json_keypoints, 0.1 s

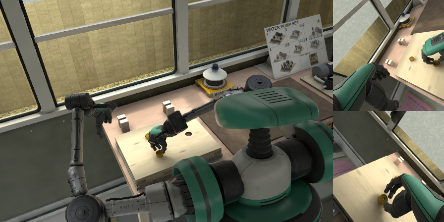R 422 203 86, 0 0 -100, 93 36 0, 15, tips 10 29 123, 24 63 124, 5 56 122, -10 43 56, -22 42 51. L 471 391 228, 0 0 -100, -87 49 0, 70, tips 15 -4 124, 21 -89 126, 4 -90 125, -13 -90 122, -28 -92 108. Base. Camera -434 434 950, 76 -24 -60, -34 -94 -6
{"right": {"points": [421.9, 203.1, 206.4, 405.6, 196.6, 86.4, 438.6, 209.4, 86.4], "thumb": [9.7, 29.0, 123.2], "index": [23.5, 62.9, 124.1], "middle": [5.3, 55.7, 121.6], "ring": [-10.4, 42.8, 55.8], "little": [-22.0, 41.7, 50.7]}, "left": {"points": [470.2, 390.9, 348.4, 431.1, 412.7, 228.3, 510.0, 368.8, 228.6], "thumb": [14.8, -4.2, 124.2], "index": [20.9, -89.5, 125.6], "middle": [4.4, -89.5, 125.4], "ring": [-12.6, -90.0, 121.9], "little": [-27.6, -91.6, 108.4]}, "base": [0.0, 0.0, 0.000]}

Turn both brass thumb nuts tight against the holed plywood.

{"right": {"points": [421.5, 204.2, 208.2, 400.0, 195.5, 88.2, 443.0, 212.1, 88.2], "thumb": [11.6, 22.3, 123.8], "index": [23.6, 71.6, 125.2], "middle": [5.3, 66.2, 123.4], "ring": [-10.4, 41.8, 58.2], "little": [-22.0, 41.2, 53.2]}, "left": {"points": [470.0, 391.1, 348.6, 431.0, 412.9, 228.4, 510.0, 368.9, 228.8], "thumb": [15.0, -3.6, 124.2], "index": [21.0, -89.3, 125.7], "middle": [4.0, -89.7, 125.6], "ring": [-12.6, -90.4, 121.9], "little": [-27.7, -91.6, 108.5]}}
